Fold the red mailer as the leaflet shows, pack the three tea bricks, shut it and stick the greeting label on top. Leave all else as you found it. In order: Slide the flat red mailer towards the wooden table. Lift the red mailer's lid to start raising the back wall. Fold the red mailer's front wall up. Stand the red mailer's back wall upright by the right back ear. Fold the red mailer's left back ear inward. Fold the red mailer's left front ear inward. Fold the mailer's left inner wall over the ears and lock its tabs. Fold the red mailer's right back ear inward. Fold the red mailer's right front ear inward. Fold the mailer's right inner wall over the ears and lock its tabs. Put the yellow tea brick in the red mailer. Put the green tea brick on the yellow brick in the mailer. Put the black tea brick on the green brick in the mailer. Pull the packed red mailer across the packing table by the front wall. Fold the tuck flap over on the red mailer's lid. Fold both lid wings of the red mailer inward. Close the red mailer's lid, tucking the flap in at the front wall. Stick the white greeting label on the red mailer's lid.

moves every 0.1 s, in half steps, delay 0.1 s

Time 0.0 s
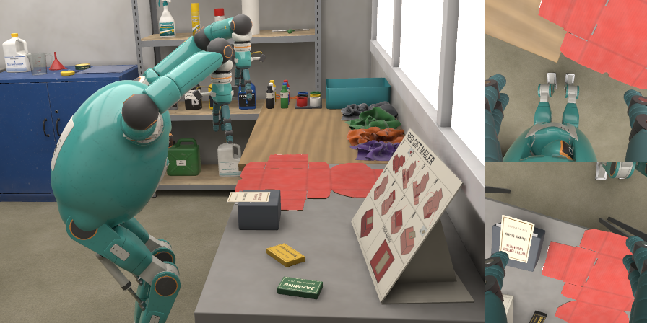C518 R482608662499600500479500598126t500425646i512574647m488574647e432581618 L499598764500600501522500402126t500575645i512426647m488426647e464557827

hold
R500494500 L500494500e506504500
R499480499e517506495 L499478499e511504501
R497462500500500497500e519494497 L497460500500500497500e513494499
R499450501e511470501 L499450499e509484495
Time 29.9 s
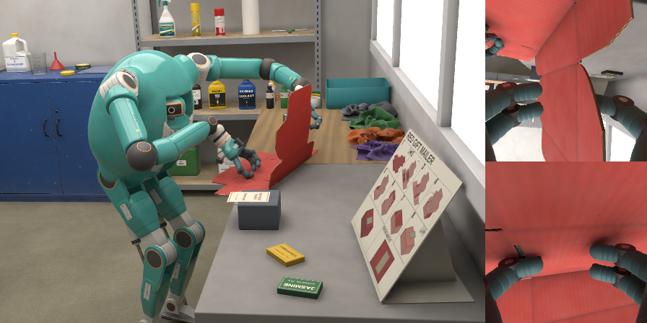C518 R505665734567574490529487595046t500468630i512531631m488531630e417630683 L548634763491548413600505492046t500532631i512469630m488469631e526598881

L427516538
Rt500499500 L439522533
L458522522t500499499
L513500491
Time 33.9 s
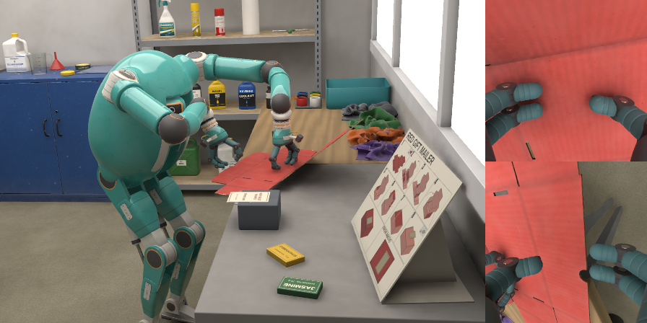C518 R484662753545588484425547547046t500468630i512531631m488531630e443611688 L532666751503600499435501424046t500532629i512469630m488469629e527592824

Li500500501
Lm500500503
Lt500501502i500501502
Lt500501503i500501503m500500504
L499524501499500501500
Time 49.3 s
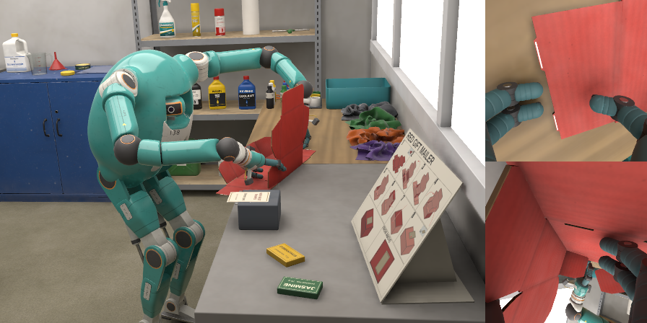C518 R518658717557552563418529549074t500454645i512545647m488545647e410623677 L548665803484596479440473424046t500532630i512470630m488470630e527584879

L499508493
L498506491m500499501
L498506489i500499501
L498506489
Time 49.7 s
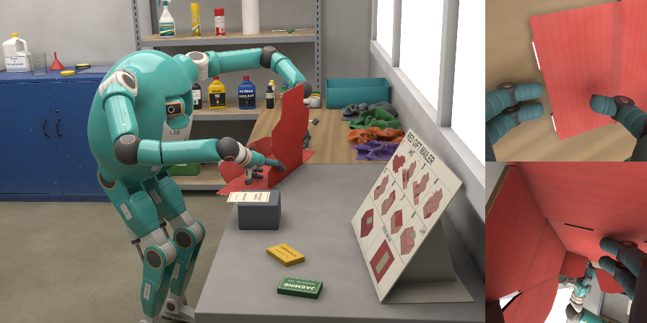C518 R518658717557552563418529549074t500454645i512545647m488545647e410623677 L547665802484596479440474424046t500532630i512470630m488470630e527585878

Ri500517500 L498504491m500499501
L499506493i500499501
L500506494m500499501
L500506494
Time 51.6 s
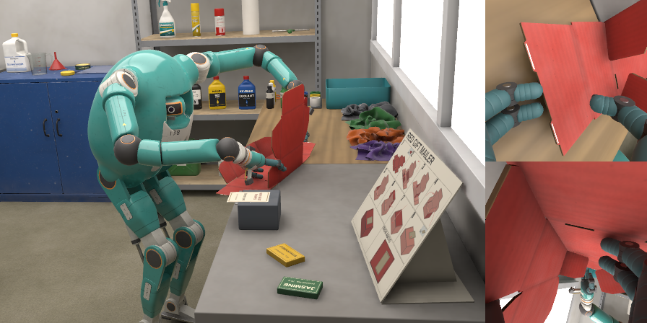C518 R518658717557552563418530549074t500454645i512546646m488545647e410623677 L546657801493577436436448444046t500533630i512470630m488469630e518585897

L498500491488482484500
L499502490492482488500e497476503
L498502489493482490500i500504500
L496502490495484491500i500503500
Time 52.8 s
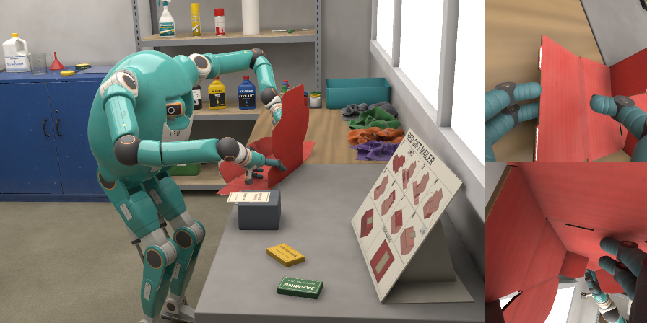C518 R518658717557552563418529549074t500454645i512545647m488545647e410623677 L547657798542566438458454422047t500533630i512468631m488469630e514589903

L508500488499454501500
Rt500501500 L509500489499456501500
L510502491498464515500
L512502495497476530500
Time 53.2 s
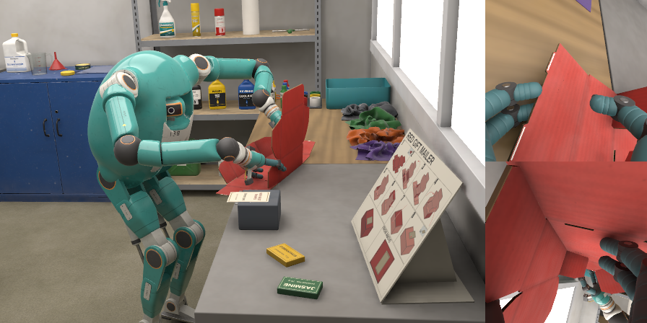C518 R518658717557552563418529549074t500454645i512545647m488545647e410623677 L549656797558567454486452413047t500533630i512468631m488469630e517600897

L511500498496484538500i500505499
L513500496496488541500
L513500496496496544500
L510500496495502545500
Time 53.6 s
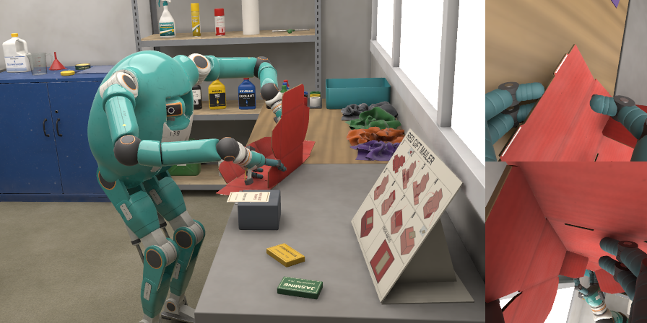C518 R518658717557552563418529549074t500454645i512545647m488545647e410623677 L551657797543580458510450414046t500533630i512471630m488469630e519597894

L510500496495504545500i500501500
L510500496495504542500
L507500496497504527500i500498500
L504500499498502510500i500497500
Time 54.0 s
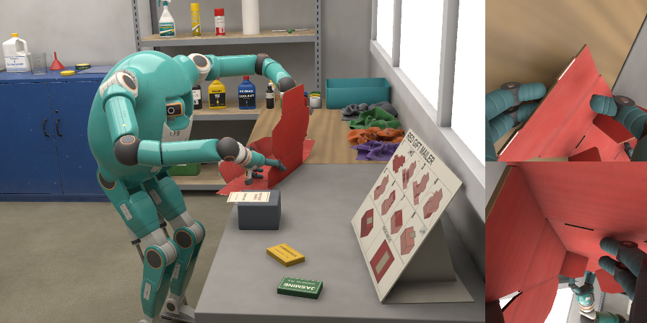C518 R518658717557552563418529549074t500454645i512545647m488545647e410623677 L552656796515587454523451416045t500533630i512472630m488469631e520594893

hold
Lm500501500
L499502496501502501500
L484492482502508511500
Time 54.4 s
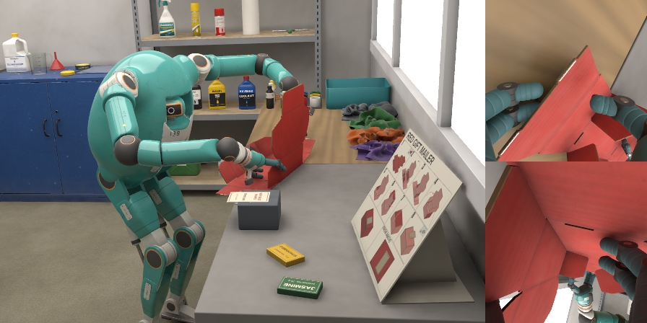C518 R518658717557552563418529549074t500454645i512545647m488545647e410623677 L552656796513587453523451416047t500533630i512470630m488469631e520594893

L471478470500514521500
Ri500517500 L473460470496512522500
L480448478492506518500t500502503i500494506m500496506
L485440481489500515500t500506510i500490515m500490516
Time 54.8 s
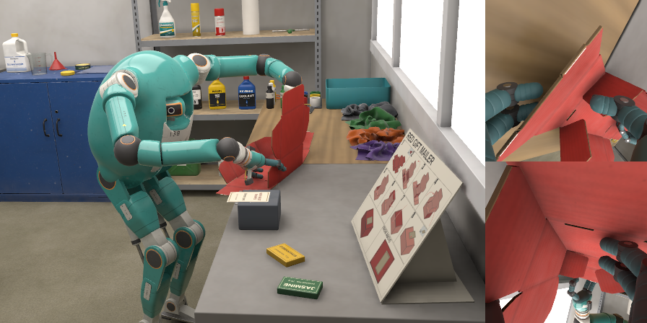C518 R518658717557552563418529549074t500454645i512545647m488545647e410623677 L546649791498587451523453415047t500533630i512470630m488468631e522594890

L487440482488496513500t500519515i500484514m500481516
Rt500502500i500516500 L488442478485492511500t500526512i500476510m500469511
L486442472482486510500t500524507i500483504m500477504
Rt500503500 L483446469482476510500t500515501i500485501m500481499
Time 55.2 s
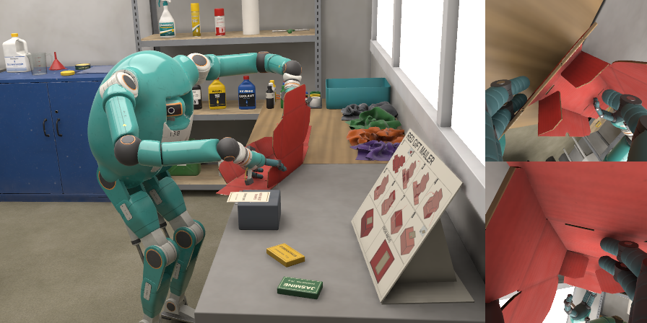C518 R518658717557552563418529549075t500453645i512546647m488545647e410623677 L542636786493581442531446421092t500554645i512448646m488441649e522591890

L483452469485472508500i500492500m500491498
L490470480491482505500
Lm500500499
L503502497499498501500m500503500
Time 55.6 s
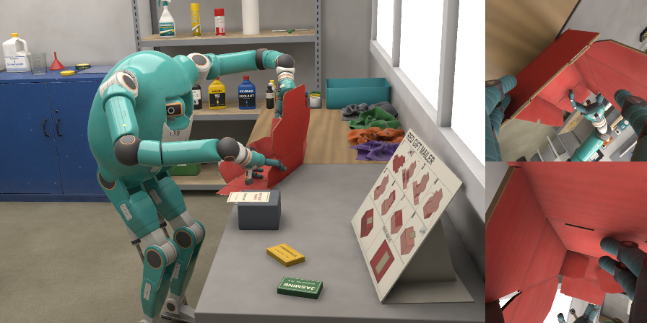C518 R518658717557552563418529549074t500454645i512545646m488545647e410623677 L539627781499575434544441432115t500564645i512437647m488427647e521588892

Lm500505500
Lm500506500
L502502496501498501500m500507500
Ri500515500 L496500487505482503500m500507501
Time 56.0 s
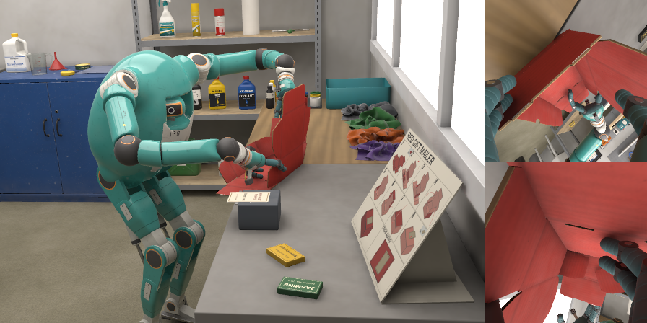C518 R518658717557552563418529549074t500454645i512545646m488545647e410623677 L539627781499575434545441433113t500564645i512437647m488431646e521588892

L491496475511464503500m500507501
Rt500503501 L489494470512456505500m500506501
L490492471511456506500m500505501e521488454
L491494478508454503500m500504500
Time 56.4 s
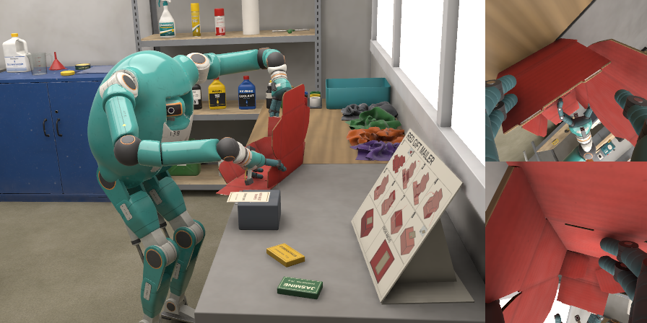C518 R518658717557552563418529549074t500454646i512545646m488545647e410623677 L537626777513580441563447442110t500564645i512437647m488436646e524587886

L492500485508454500500
R496540504493500495500t500502500 L493524495511454501500m500503500
R496538504492500491500 L496544501513460499500
L497562497511488503500m500500501
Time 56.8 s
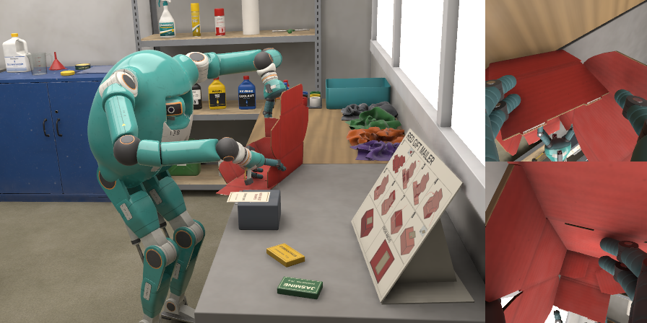C518 R518657717558552563419531549073t500455646i512545646m488545647e410623677 L535628775531584455579451463109t500564645i512437647m488440646e528586876

L498568491508514506500m500499501
Rt500501499 L492570494504522504500m500498500
L482568500499518501500m500498500e494528511
L464544511m500497500e493514519
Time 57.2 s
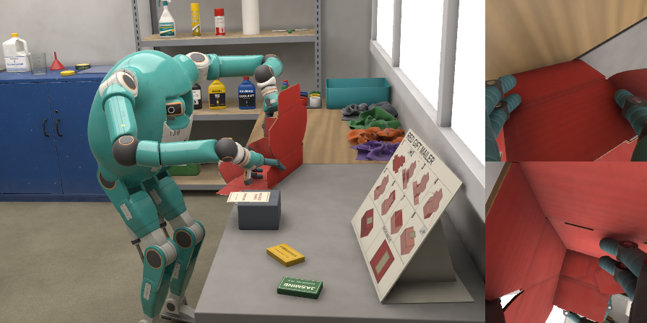C518 R518657717558551563419532549073t500455646i512545646m488545647e409624677 L533642775526587457577455454109t500564645i512437647m488440647e529592873

L448518523497502503500
Ri500517501 L440504529497500503500
L442504528497498503500
Rt500501500 L459504508497480503500t500499501
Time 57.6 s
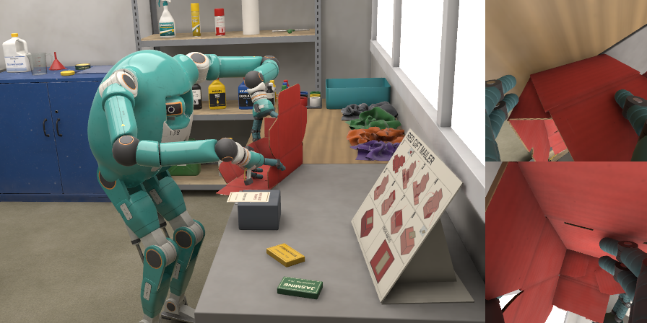C518 R518657717558551563419533549073t500455645i512544646m488545647e409623677 L521646780524586454576454454110t500564645i512437647m488437647e527594878

Rt500500501 L475504487498464504500
L483502478498456504500e517526429
L487502477497456503500e514524426
Rt500501500i500518500 L510502475497470503500
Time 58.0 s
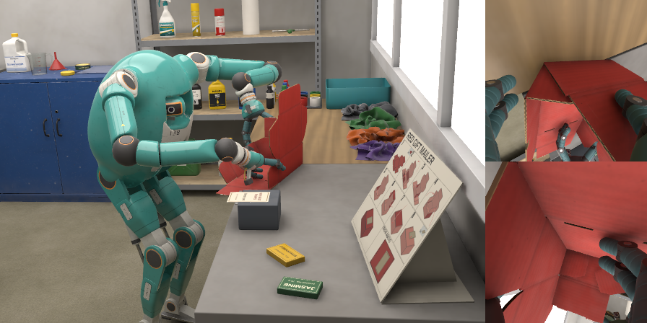C518 R518657717558551563419532549074t500454646i512544646m488545647e409623677 L515646778534585460586455477111t500565646i512437647m488437647e529599870

L535500474500486506500
L550498474
L550498474501500504500m500501500
Rt500501499 L533500483m500502500
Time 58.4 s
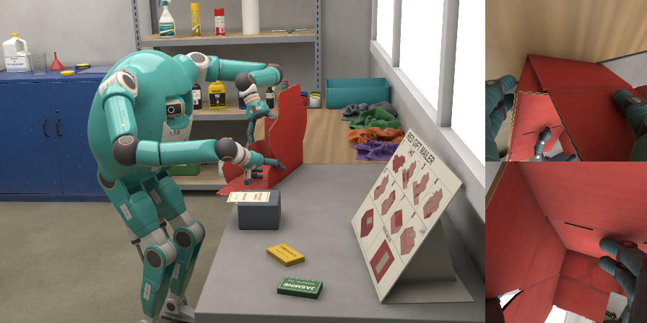C518 R518657717559551563419533549074t500454646i512544646m488545647e409623677 L522645773536586464589457487111t500564646i512437647m488435647e530601863

Ri500519500 L515502492m500503500
Lm500504500
hold
Rt500501500 Lt500500499m500505501
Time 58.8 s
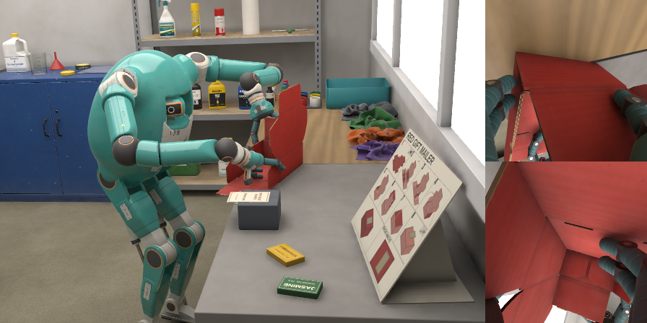C518 R518657717559551563419533549074t500454645i512544646m488545647e409624677 L524645772535586464590458487110t500563646i512437647m488435646e530600863

L503502497503502500500t500501499
L505504490514508501500
L507504483527514500500m500505501
Rt500501501i500520500 L504504480533514500500
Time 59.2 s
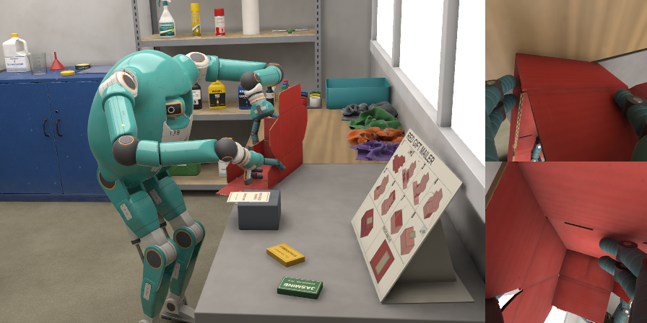C518 R518657717559551563419533549074t500454645i512544646m488545647e409623677 L524645771533589468589459480111t500564645i512437647m488436646e530600861

L503504479533514500500
L501504480525516501500m500504501
Rt500502500 L501506480520518504500m500502501
L501508483512518508500t500500501
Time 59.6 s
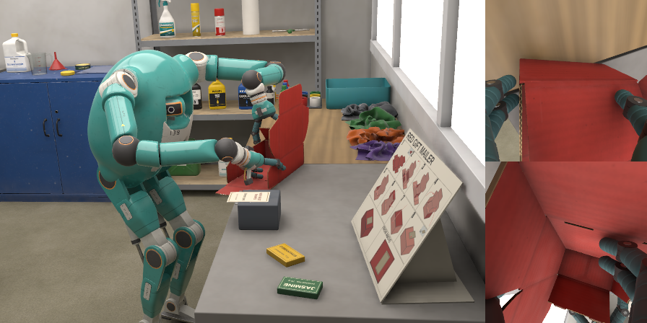C518 R518657717559551563419533549074t500454646i512544647m488545647e409624677 L525645769531594484586465464110t500565645i512437647m488439647e531596849

L504512486508516512500t500499501
L505514488509514516500
Ri500521499 L505516488510512518500m500501501
L506518489512510519500
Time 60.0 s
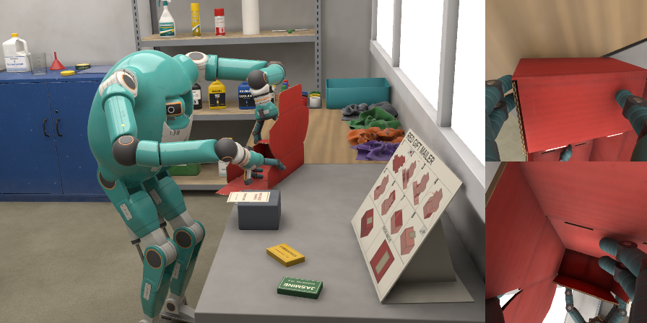C518 R518657717559551563419533549073t500454646i512544647m488545647e409624677 L525647766522597488585475453110t500565645i512437647m488438647e531596845

L506520492514508522500t500498501
L505520493517506522500m500501500
L505522493521504521500i500501500
L506522495526504517500t500496501
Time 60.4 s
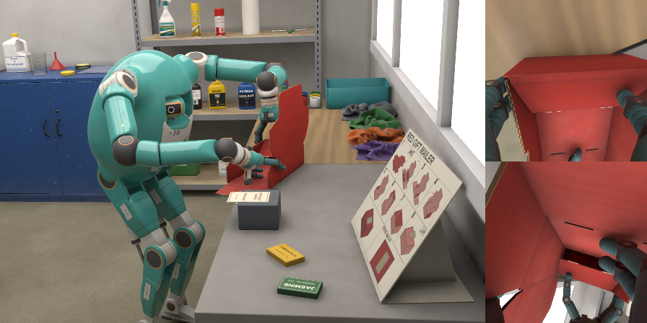C518 R518657717559551563419533549073t500454646i512544647m488545647e409624677 L525649765508600497584492447113t500567645i512436646m488438647e531597841

L504518496526504511500t500495501
L503512497518504505500
Ri500522499 Li500502501m500500499
Lt500496501
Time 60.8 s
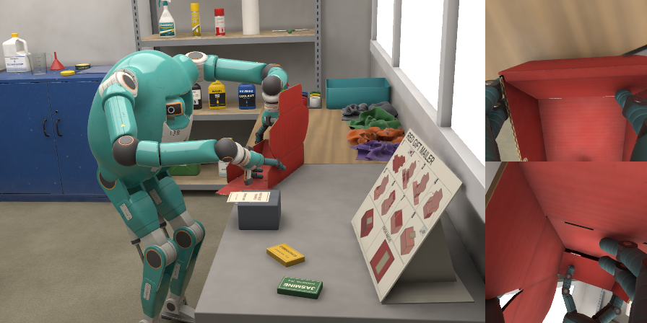C518 R518657717559551563419533549073t500454646i512545647m488545647e409624677 L525651764502599511582505444111t500565646i512436646m488438647e529596832

L504506502i500503501m500499500
L503506503501500501500t500494500i500501500m500504500
L491508516499510499500t500488500m500513500
L480510529496524496500m500512500
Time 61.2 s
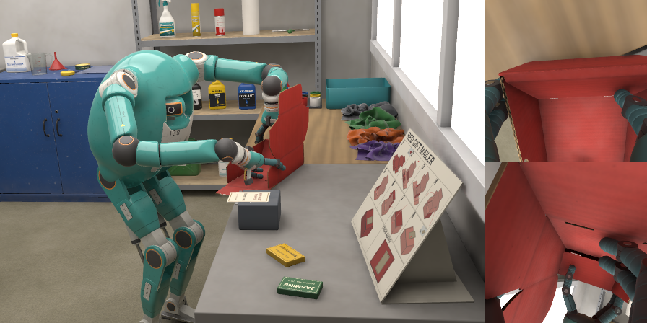C518 R518657717559551563419533549073t500454646i512545647m488545647e409624677 L524651764502599511582505442108t500563646i512436647m488439647e529597832

L490512528496536493500t500490500m500512500
Rt500501500 L507510520495542491500t500493500i500499500m500512495
L516510515495544488500t500493500m500512492
Ri500522499 L518508511496546487500t500493500m500513486
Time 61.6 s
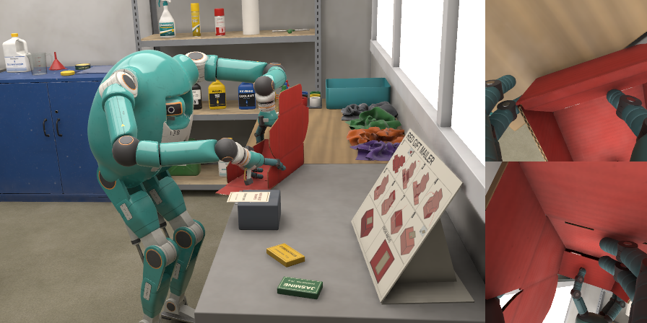C518 R518657717559551563419533549073t500454645i512545647m488545647e409624677 L523653770511599505562497422092t500555645i512437647m488455644e530597839

L527506506498546486500t500492500m500501502
L536506498499546484500t500492500m500499506e503486519
Ri500523498 L539504492501546483500t500492498e504484513
L537502488501544483500t500499501i500505501m500510498
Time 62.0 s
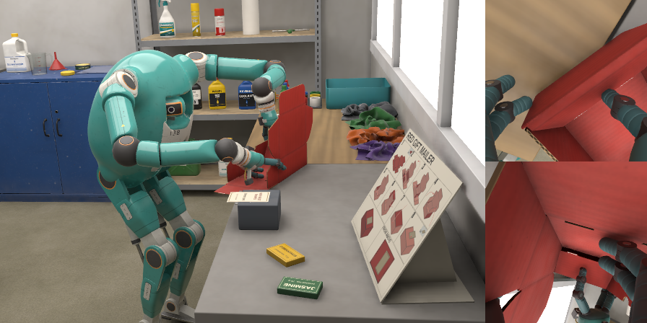C518 R518657718559550563420533550073t500454645i512544647m488545647e409624677 L529653770523597497531490405085t500548645i512436647m488455644e531595844

Ri500524498 L535504488502544482500
L533504486502544482500t500502502i500505501m500508495
L526506487504544480500t500499500i500503500m500503496
L519506488505542479500t500498500i500502500
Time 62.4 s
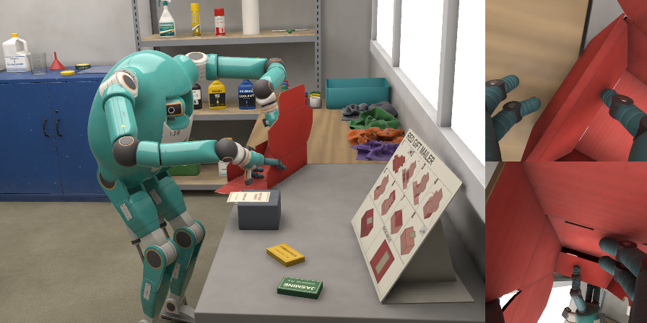C518 R518657718560550563420533550073t500454645i512544647m488545647e409624677 L536654768534594489496490401079t500548646i512440647m488465640e531593846

L515508487505540479500t500497500i500502500m500501497
L512508487507538481500t500497500i500503500m500502496
Ri500525498 L511508488508534479500t500497500i500503500m500502496
L508506488508530482500t500497500i500503500m500502496
